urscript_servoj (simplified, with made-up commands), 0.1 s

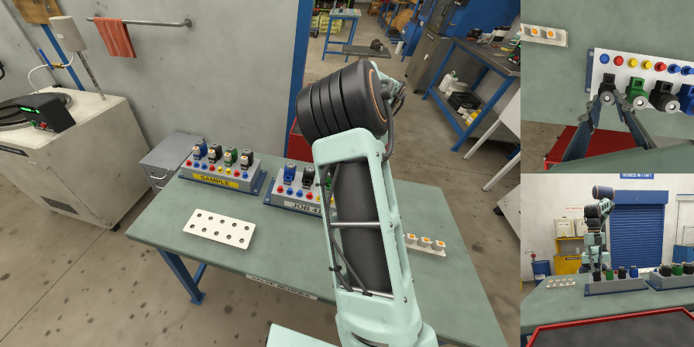R joints -35 45 -55 84 38 71 133, 582 7 144, -1 0 -100, -38 92 0, 29. Torso joints 400. Base. Head 17 44. Camera -1 159 640, 69 21 -69, 29 -96 0
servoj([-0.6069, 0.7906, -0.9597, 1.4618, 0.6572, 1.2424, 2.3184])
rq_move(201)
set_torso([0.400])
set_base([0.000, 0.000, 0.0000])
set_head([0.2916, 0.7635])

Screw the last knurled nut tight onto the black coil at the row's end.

servoj([-0.6074, 0.7887, -0.9587, 1.4620, 0.6553, 1.2425, 2.3156])
rq_move(179)
set_base([0.000, 0.000, -0.0002])
